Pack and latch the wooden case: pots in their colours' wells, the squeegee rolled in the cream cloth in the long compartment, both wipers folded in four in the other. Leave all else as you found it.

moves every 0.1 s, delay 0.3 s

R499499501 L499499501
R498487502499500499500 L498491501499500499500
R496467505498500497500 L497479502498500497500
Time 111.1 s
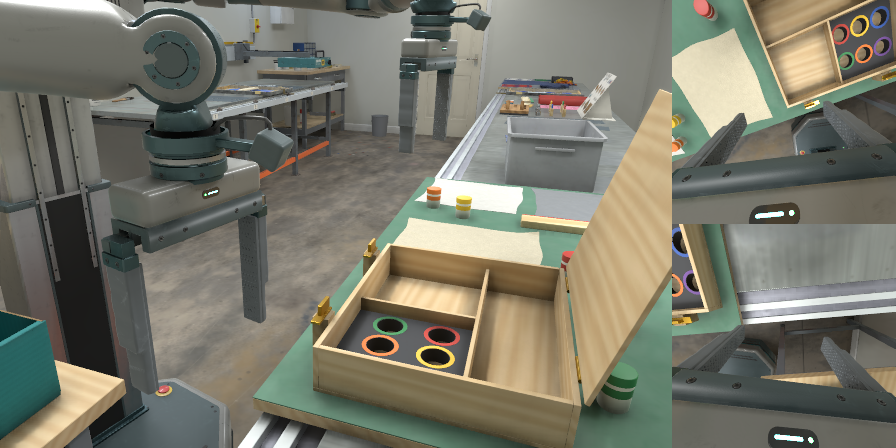C520 R470572354500600500444500417128e385494352 L540545470500600500444500417128e518476553

R494449508497500496500 L496468503497500496500
R493438510497500495500 L495461504497500495500
R492434512497500495500 L494459504496500495500
R493433511497500495500 L495458503496500495500
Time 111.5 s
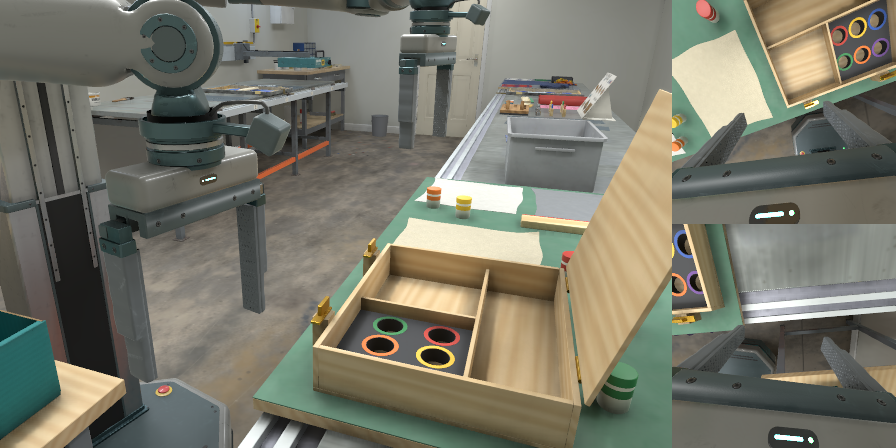C520 R470565355502600498444500417128e382491350 L540541471502600499444500417128e518474555

R493433511496500495500 L495459503496500495500
R493434511496500495500 L496458503497500495500
R493433511496500495500 L495458504497500494500
R493433511497500495500 L494457504497500494500
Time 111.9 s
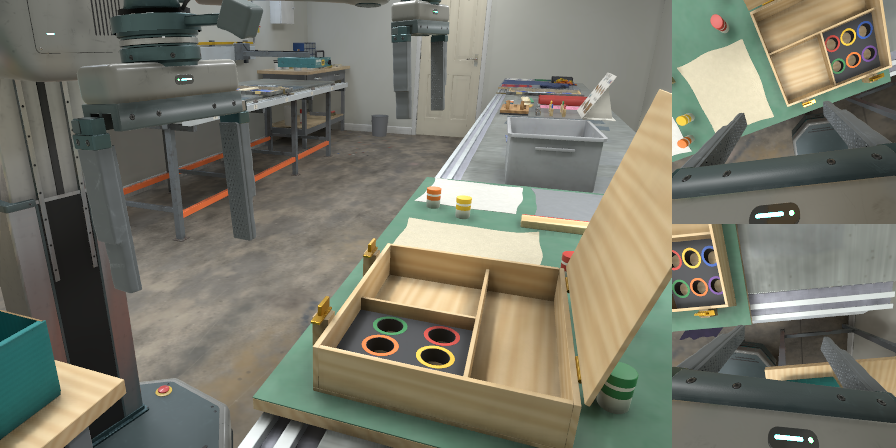C520 R467545358508600495444500417128e378482347 L539528472508600494444500417128e518469559

R492433511497500495500 L494458504496500494500
R493433511497500495500 L495457504496500495500
R492433511496500495500 L495458503496500495500
R493433511496500495500 L495458503496500495500
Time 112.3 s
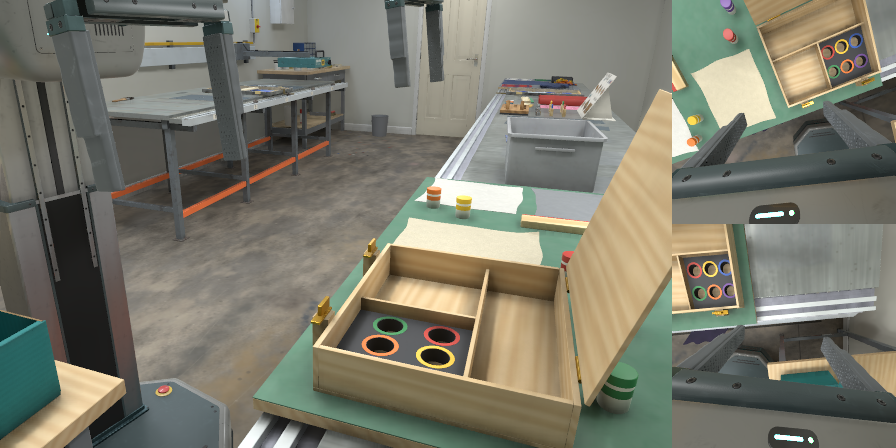C520 R466525361514599491444500417128e375473345 L537516472514599491444500417128e518463562

R494445509497500496500 L495466503497500496500
R495465506 L496477502
R497483504
hold
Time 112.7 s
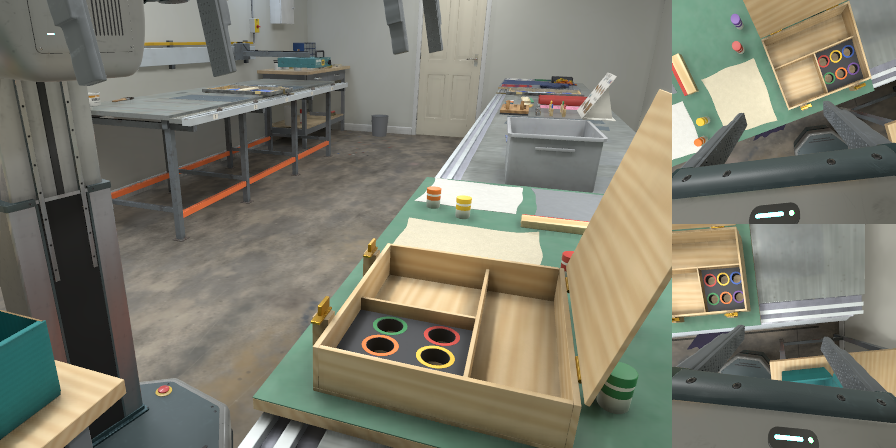C520 R464505364519597487444500417128e374464345 L536503473519597487444500417128e517458565

hold
hold
hold
hold
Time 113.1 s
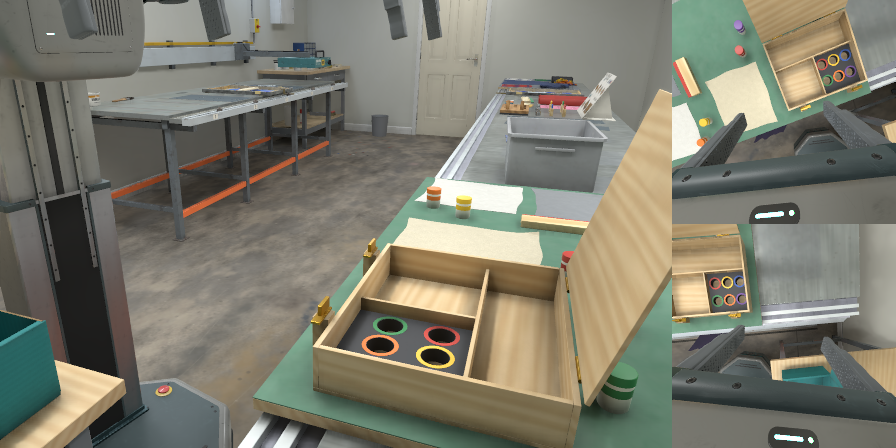C520 R463501365520597486444500417128e375462345 L536501473520597486444500417128e517457565

hold
R497498501 L498498502
hold
hold
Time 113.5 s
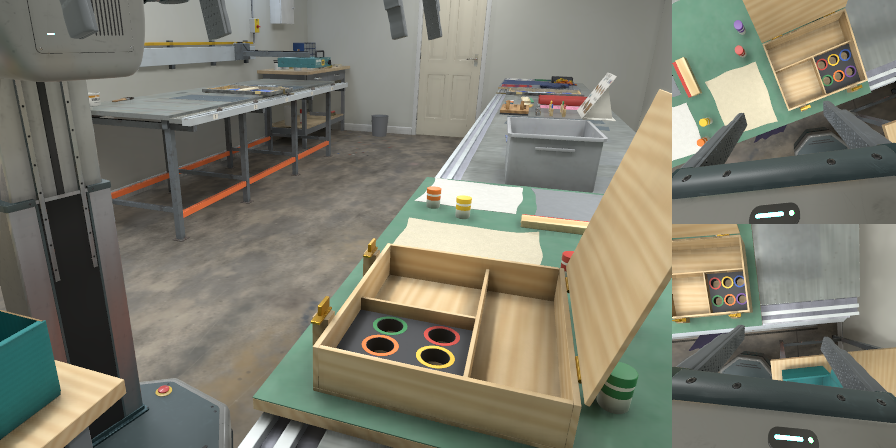C520 R463501365520597486444500417128e375462345 L536500474520597486444500417128e517457565

hold
L498499501
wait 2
B500502501
B500508503
B499517505
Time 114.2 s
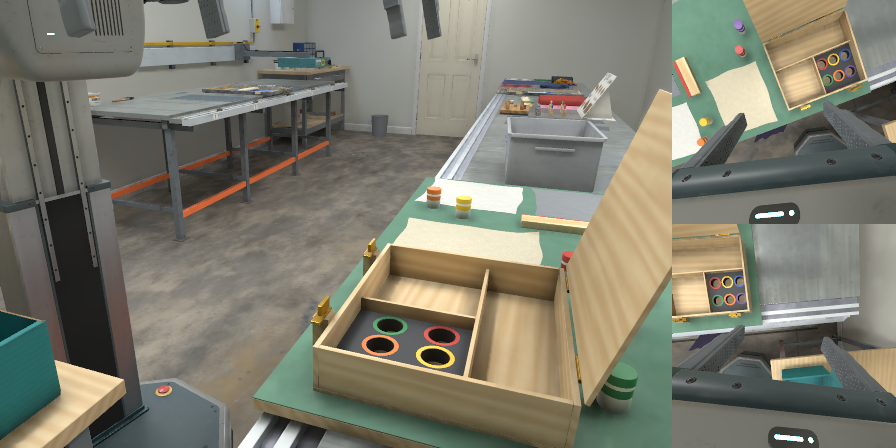C520 R463500365520597486444500417128e374462345 L536500474520597486444500417128e517457565

R501498504 B499527508
B498537512
B498546515
B497553517
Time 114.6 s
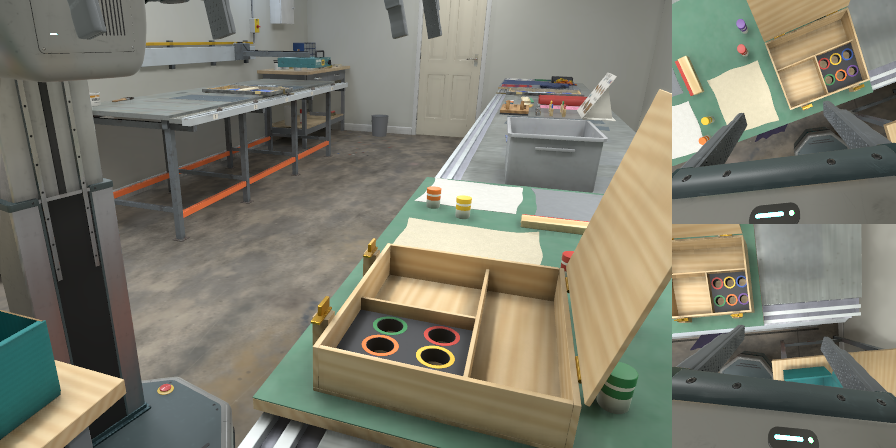C520 R466501369520597487445500417128e380462350 L538500478520597487445500416128e519457573

B497558519
B497563521
B497567522
B496570523
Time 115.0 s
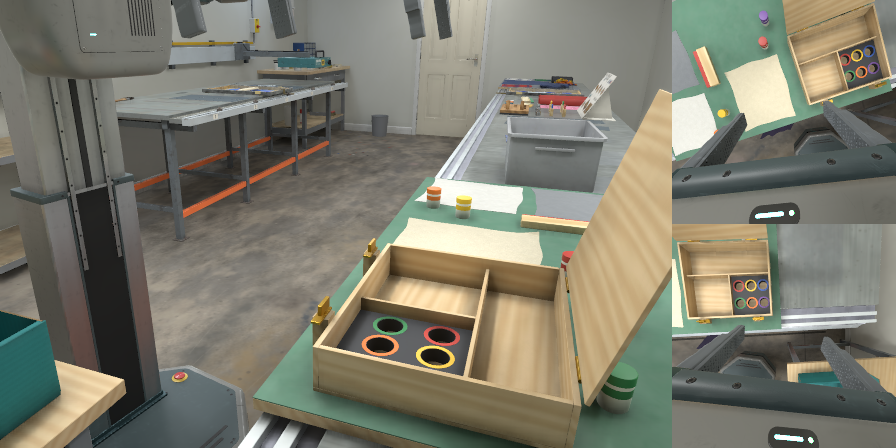C520 R483500393521597488449500414128e399462370 L550500505521597488449500414128e527457599

B496571524
B496570524
B496568523
B496565521
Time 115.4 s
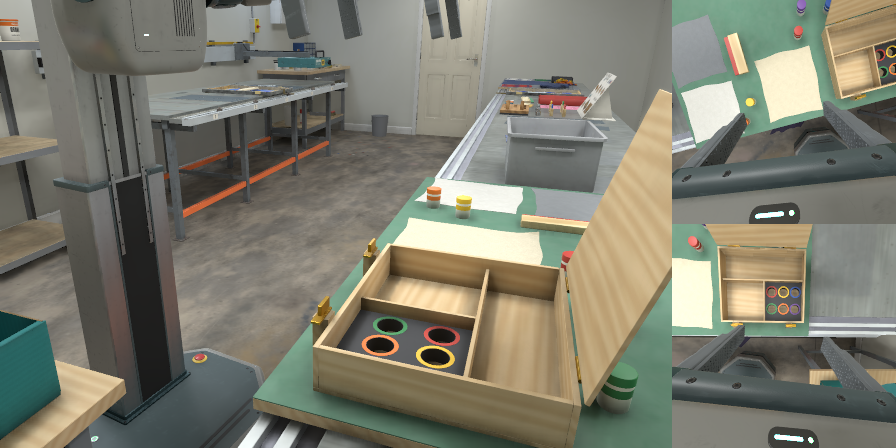C520 R505501425521597489455500411128e422462398 L564500541522597489455500411128e535457635

B497561520
B497555518
B498547516
B498539513
